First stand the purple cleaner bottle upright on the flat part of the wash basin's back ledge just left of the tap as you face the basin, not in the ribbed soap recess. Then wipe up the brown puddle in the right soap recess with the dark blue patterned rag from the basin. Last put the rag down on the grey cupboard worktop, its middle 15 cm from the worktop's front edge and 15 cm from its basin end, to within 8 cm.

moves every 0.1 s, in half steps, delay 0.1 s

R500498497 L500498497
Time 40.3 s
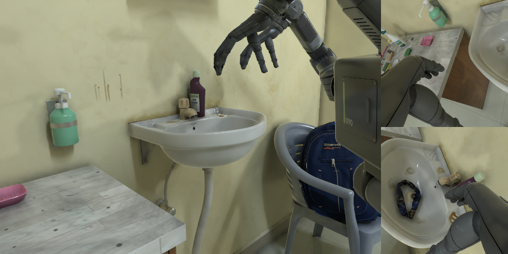C513 R565505511500600500400500505096t515488623i521606624m504606625r487607622l472604602e640506543 L536506432500600500600500495096t515512623i521394624m504394625r487393622l472396602e553463351

R494498498504498501500t500501500i500499500m500499500r500499500l500499500
R486498501510494503500
R475498502516490506500t500505501i500497501m500497500r500498500l500499501 L498500499
R468498504522486508500t500503501m500499500r500499500l500501500
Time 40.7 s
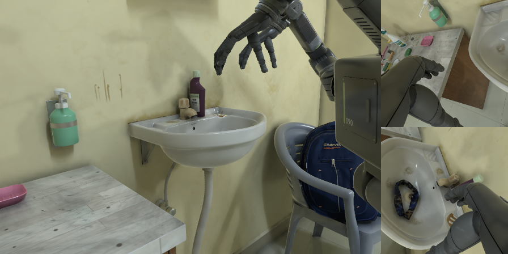C513 R563505512498600506400497501096t515490623i521604625m504605625r487605622l472603603e638506544 L536506432500600500600500495096t515512623i521394624m504394625r487393622l472396602e553463351

R462500505528484510500t500503501i500497501r500497500l500498502
R459500505531482510500m500499500r500499500l500501500
R459498505532482511500i500498500m500499500r500496500l500497501
R459498505532482511500t500507502i500497501m500498501r500495500l500495503
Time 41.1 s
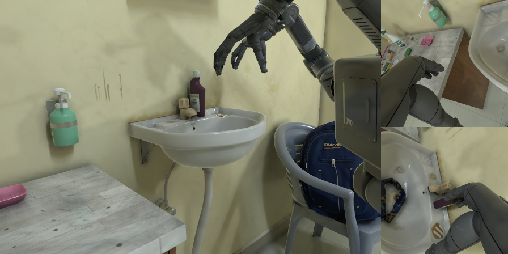C513 R554505514488596526401491488095t515493624i521601626m504604625r488603622l472602604e633505545 L535506432500600500600500495096t515512623i521394624m504394625r487393622l472396602e553463351

R460500508532482511500t500503500i500498500m500497500r500498500l500498501
R460500508531482510500t500503500i500497500m500496500r500497500l500499501
R458500506529480512500m500496499r500496500l500498501
R458502506531480513500t500502500i500497500m500495500
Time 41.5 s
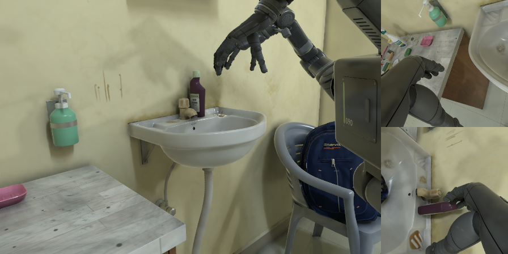C513 R545506517476586544405488472086t515497625i521597626m504599625r488597622l472597606e630506545 L535506432500600500600500495096t515512623i521394624m504394625r487393622l472396602e553463351

R458502506532482511500t500503500i500497500m500495500r500496500l500497501
R458500506532482511500m500495500r500497500
R460500508532482511500t500502499i500497499m500495500r500496500l500497501
R460500508531482513500t500502499m500496500r500497500
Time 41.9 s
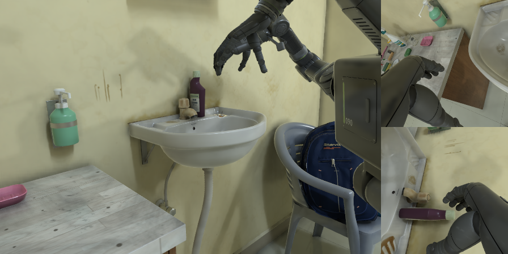C513 R536506520463572559410488457078t515500625i521593626m504593625r488593622l472594607e626510546 L535506432500600500600500495096t515512623i521394624m504394625r487393622l472396602e553463351

R460502508531480510500t500503500i500496500m500496500r500496500l500497501
R460502508531480510500t500504500m500498500r500495500l500497501
R460502511532482511500t500515501i500492501m500496500l500497501
R461502509531482513500t500502500i501500500m500499500l500497501
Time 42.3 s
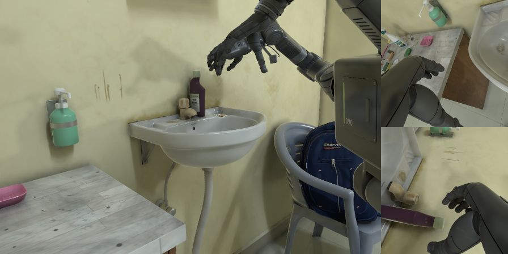C513 R527506522449554567418493443067t515507625i521588626m504589625r488587622l472590609e629509546 L535506432500600500600500495096t515512623i521394624m504394625r487393622l472396602e553463351

R462502508528482510500t500509500i500495500m500496500r500498500
R467502509526484509500t500498499i500500499l500498500
R474502507520488507500t500502500m500499500
R482500503513492506500t500497500i500499500m500498500r500499500
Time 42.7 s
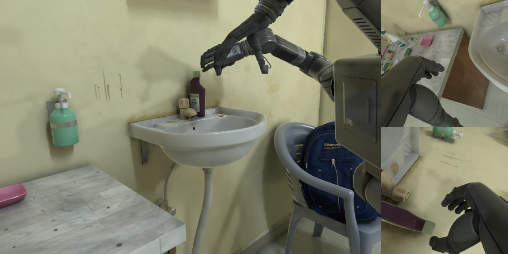C513 R520506525438538569425499434060t515511624i521586625m504586625r488586622l472587609e631508545 L535506432500600500600500495096t515512623i521394624m504394625r487393622l472396602e553463351

R489498501507494504500i500499500m500499500
hold
hold
hold
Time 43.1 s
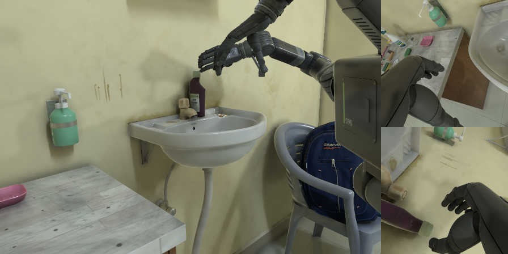C513 R518506525436534569427500432061t515509625i521585625m504585625r488585622l472587609e631508545 L535506432500600500600500495096t515512623i521394624m504394625r487393622l472396602e553463351

hold
hold
R501496496
R500494494
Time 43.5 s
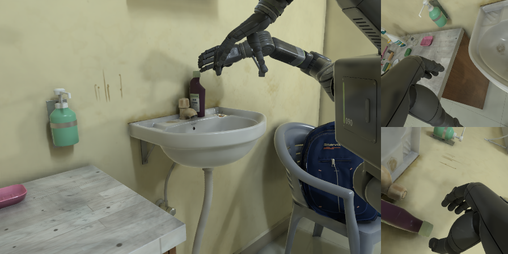C513 R519506525436535569427500432061t515509625i521585625m504585625r488585622l472587609e631507545 L535506432500600500600500495096t515512623i521394624m504394625r487393622l472396602e553463351

hold
R500498497
hold
hold
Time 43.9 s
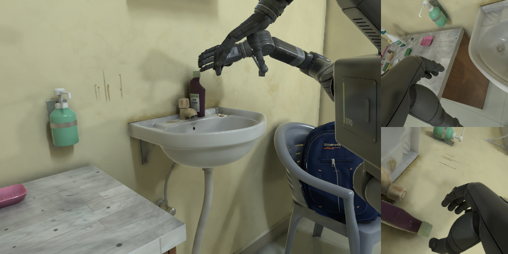C513 R519506525436535568427500432061t515509625i521585625m504585625r488585622l472587609e631508545 L535506432500600500600500495096t515512623i521394624m504394625r487393622l472396602e553463351

Re496510502
Re489522504
Re488526505
Re489522504
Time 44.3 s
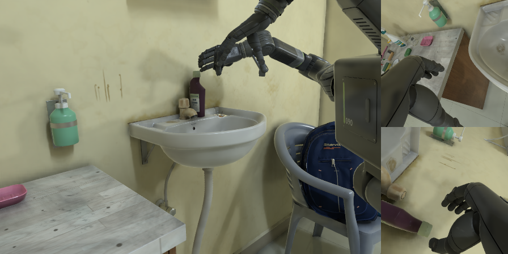C513 R519506525436535568427500432061t515509625i521585625m504585625r488585622l472587609e629511546 L535506432500600500600500495096t515512623i521394624m504394625r487393622l472396602e553463351

Re489522504
R500498497
Re495514503
hold
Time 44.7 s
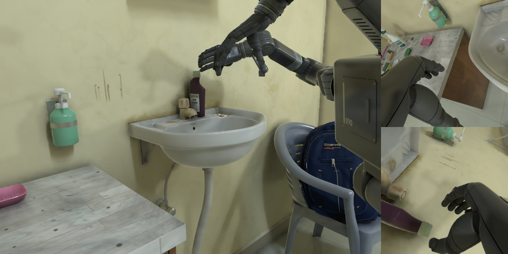C513 R519506525436535568427500432061t515509625i521585625m504585625r488585622l472587609e627515547 L535506432500600500600500495096t515512623i521394624m504394625r487393622l472396602e553463351

Re492512504
hold
Re493510502
hold
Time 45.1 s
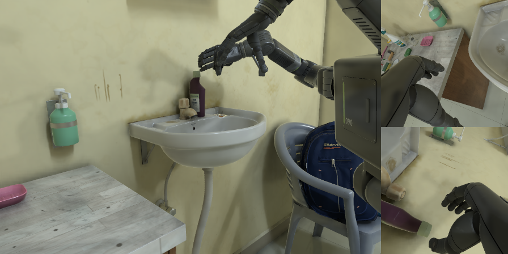C513 R519506525436535569427500432061t515509625i521585625m504585625r488585622l472587609e626517547 L535506432500600500600500495096t515512623i521394624m504394625r487393622l472396602e553463351

Re496510502
hold
hold
Re496508502 Le500496503
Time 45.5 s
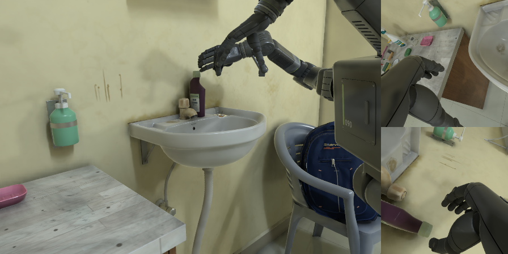C513 R518506525436535568427500432061t515509625i521585625m504585625r488585622l472587609e625518547 L535506432500600500600500495096t515512623i521394624m504394625r487393622l472396602e553464351

hold
R500496497502500501500
hold
hold
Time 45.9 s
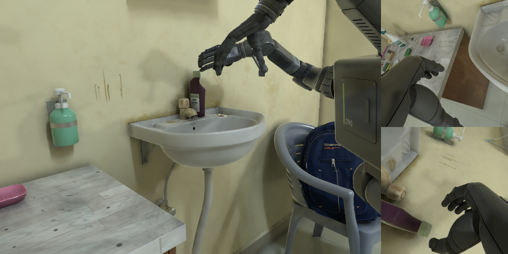C513 R518506525436534569427500432061t515509625i521585625m504585625r488585622l472587609e624519547 L535506432500600500600500495096t515512623i521394624m504394625r487393622l472396602e553464351

hold
R489504509m500499500l500499500
R479510522i500499500m499500500r500499500
R470514532t500504500i500497500m500499500
R466514537t500499500i500499500
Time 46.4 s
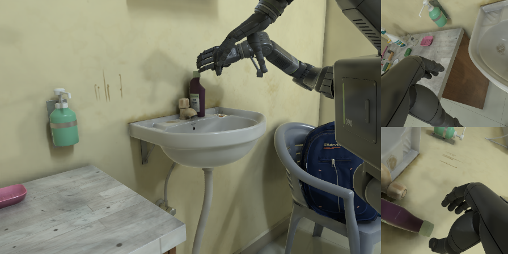C513 R516507528436534569427500432060t515509625i521584625m504585625r488585622l472586609e624519547 L535506432500600500600500495096t515512623i521394624m504394625r487393622l472396602e553464351

R466514537t500500499
R468514535t500499500
R473510529
R480508520
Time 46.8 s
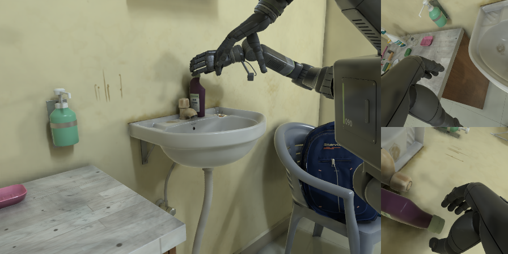C513 R508511536436534569427500432059t515510624i521583625m504584625r488584622l472586609e622519547 L535506432500600500600500495096t515512623i521394624m504394625r487393622l472396602e553464351

R489504509
hold
hold
Rt500502500i500497500m500497500r500497500l500496500
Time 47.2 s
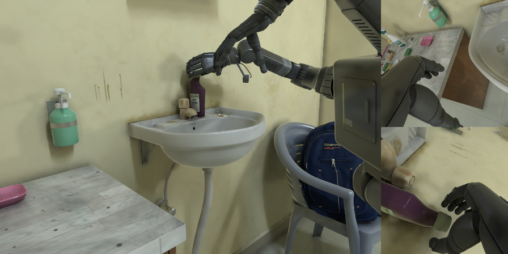C513 R506512538436534569427500432059t515510625i521583625m504584625r488584622l472586609e622519547 L535506432500600500600500495096t515512623i521394624m504394625r487393622l472396602e553464351

Rt500504500i500495500m500495500r500495500l500494500
Rt500504500i500495500m500495500r500495500l500494500
Rt500504500i500495500m500495500r500495500l500494500
Rt500504500i500495500m500495500r500495500l500493500
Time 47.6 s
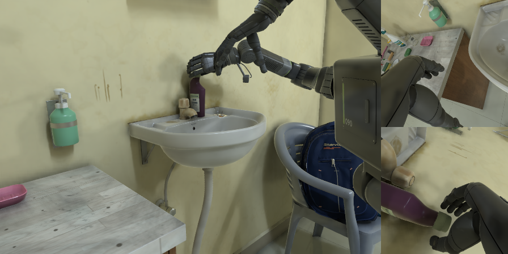C513 R506512538436534569427500432049t515514625i521578625m504578625r488579622l472579609e622519547 L535506432500600500600500495096t515512623i521394624m504394625r487393622l472396602e553464351

Rt500504500i500495500m500495500r500495500l500494500
Rt500504500i500495500m500495500r500495500l500494500
Rt500505500i500496500m500495500r500495500l501494500
Rt500505500i500496500m500495500r500495500l501494500
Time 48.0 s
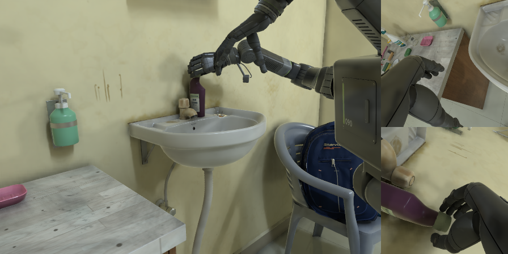C513 R506512538436534569427500432038t515519625i521571625m504572625r488572622l472571609e622519547 L535506432500600500600500495096t515512623i521394624m504394625r487393622l472396602e553464351

Rt500505500i500496500m500495500r500495500l500495500
Rt499505500i500496500m500495500r500495500l500495500
Rt499506500i500496500m500495500r500495500l500495500
Rt500506500i500501500m500495500r500495500l500495500
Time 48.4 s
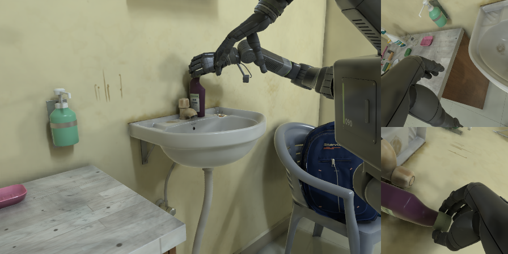C513 R506512538436534569427500432028t515524625i521568625m504566625r488566622l472564609e622519547 L535506432500600500600500495096t515512623i521394624m504394625r487393622l472396602e553464351

Rt500501500i500501500m500497500r500495500l500496500
Rt500508498i500496499m500498499l500501500
Rt501515496i500492498m500497498l500502500
Rt501520494i500490497m500495497
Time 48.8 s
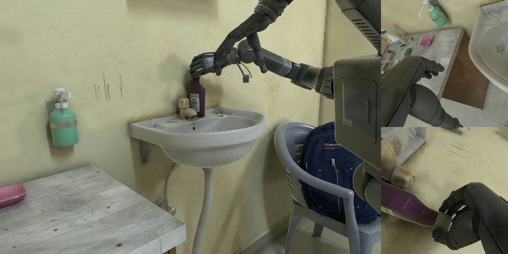C513 R506512538436534569427500432026t515526625i521568625m504565626r488561622l472562609e622519547 L535506432500600500600500495096t515512623i521394624m504394625r487393622l472396602e553464351

Rt501518495
Ri499489498m500493498r500499500l500499500
hold
hold
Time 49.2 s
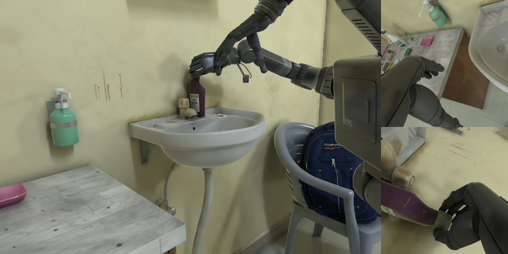C513 R506512538436534569427500432024t515527624i521568626m504565625r488560622l472562609e622519547 L535506432500600500600500495096t515512623i521394624m504394625r487393622l472396602e553464351

hold
R504476495
R505450494
R507422495
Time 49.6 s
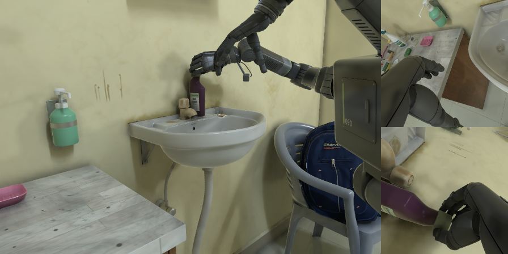C513 R507508538436534569427500432024t516527624i521568626m504565625r488560622l472562609e621519547 L535506432500600500600500495096t515512623i521394624m504394625r487393622l472396602e553464351

R508404494
R511392491
R504392485
R483410465
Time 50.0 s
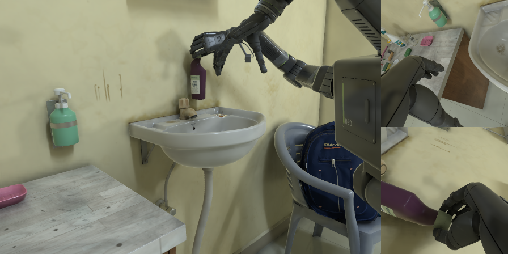C513 R508488537436534569427500432024t516527624i521568626m504565626r488560622l472562609e611514547 L535506432500600500600500495096t515512623i521394624m504394625r487393622l472396602e553464351

R457436443e425454484
R435468425e420460480
R426492420e426466477
R423508417e424476473
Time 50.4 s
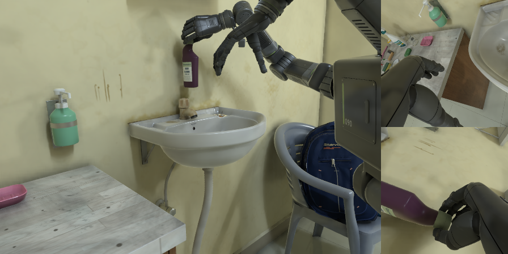C513 R496480523436535569427500432024t516527624i521567626m504565626r488560622l472562609e594506542 L535506432500600500600500495096t515512623i521394624m504394625r487393622l472396602e553463351

R427514423
R436540436t499517496i500489497
R449564455
R468588479
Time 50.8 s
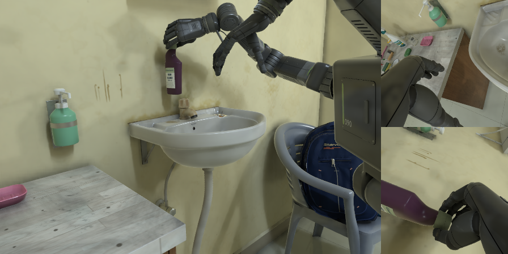C513 R482488510436535569427500432024t515527625i521567626m504565626r488560622l472562609e582505537 L535506432500600500600500495096t515512623i521394624m504394625r487393622l472396602e553464351

R486592498
R496584505
R497566503
R498542499e509512505
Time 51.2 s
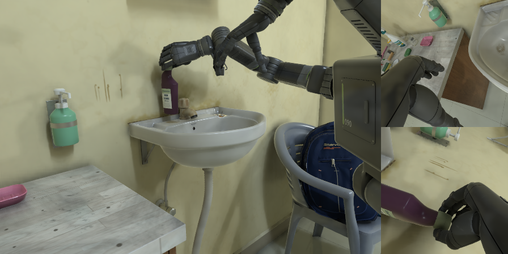C513 R480506510436534569427500432024t514527625i521567626m504565626r488560622l472562609e584512540 L535506432500600500600500495096t515512623i521394624m504394625r487393622l472396602e553464351

R500528497e507506504
R501518498e507504504
R503516500
R504508498
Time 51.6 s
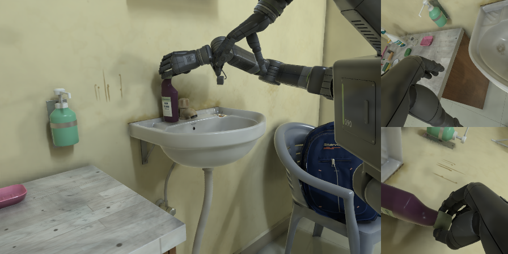C513 R479512511436534569427500432024t514527625i521567626m504565626r488560622l472562609e586513540 L535506432500600500600500495096t515512623i521394624m504394625r487393622l472396602e553464351

hold
hold
hold
Rt501509498i500495499m500497499
